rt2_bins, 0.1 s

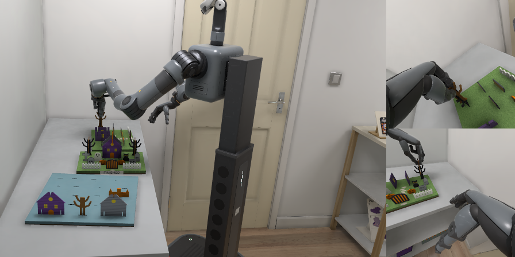R 430 -110 78, -10 52 -85, 99 2 -10, 96, tips 17 -13 122, 29 106 123, 6 107 125, -18 107 121. L 640 142 122, 6 -8 -100, -70 71 -10, 0, tips 17 -40 123, 24 -54 125, 6 -54 124, -14 -43 56. Base. Camera -811 1639 764, 47 -82 -32, -85 -52 9

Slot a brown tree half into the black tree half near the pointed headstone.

0 128 128 128 128 128 128 0 128 128 128 128 128 128 128 128 128 128 128 128 128 128 128 128 128 128 255 128 128 128 128 128 128 128 127 128 128 128 128 128 128 128
